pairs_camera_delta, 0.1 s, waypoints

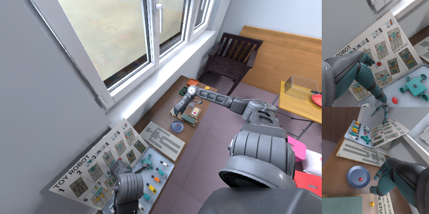R 145 60 849, 0 60 80, -87 39 -29, 12, tips 15 28 124, 15 66 125, 6 43 74, -10 40 66. L -178 321 550, 0 60 80, 82 46 -34, 96, tips 15 12 123, 21 -106 124, 4 -106 125, -13 -107 122. Base. Camera 812, 0 -60 -80

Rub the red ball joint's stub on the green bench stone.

R: position x=+0 y=+36 z=-2 rotation rx=+0.1 ry=+5.8 rz=+7.4 grip=-1 thumb thumb_x=+0 thumb_y=+0 thumb_z=+0 index index_x=+0 index_y=+0 index_z=+0 middle middle_x=+1 middle_y=+0 middle_z=+0 ring ring_x=+0 ring_y=+0 ring_z=+0 | L: position x=+0 y=+1 z=-1 rotation rx=+0.0 ry=-0.1 rz=+0.0 | base forward=+0 left=+0 turn_left=+0.0
